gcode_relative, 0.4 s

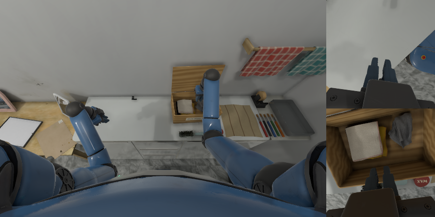R 594 -237 211, 8 4 -100, 6 -100 -4, 14. L 451 358 189, 26 -18 -95, -82 -56 -12, 13. Base. Head 0 58. Camera 99 0 882, 53 0 -85, 0 -100 0

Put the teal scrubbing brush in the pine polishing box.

T1 G91 G1 X-21.0 Y0.1 Z-0.5 A-1.4 B-0.4 C6.5 S45.7
